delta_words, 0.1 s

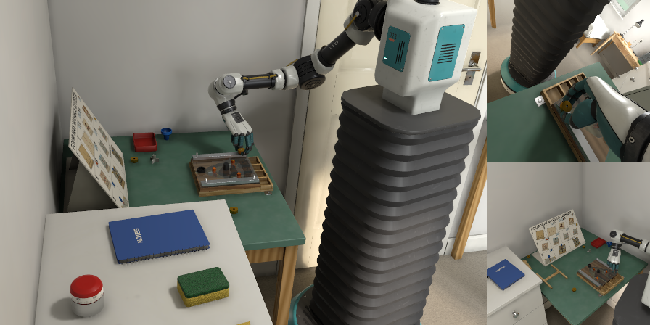R 46 917 1729, 0 100 0, 70 0 -72, 20, tips 15 30 124, 23 66 125, 6 65 125, -10 40 66, -21 39 60. Base. Camera 978, 3 49 87, 100 -6 0

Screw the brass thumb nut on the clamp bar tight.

R right 1 away 1 cw 27 close 19t504535483i498481493m499483492r500500497l501500497 B500500500
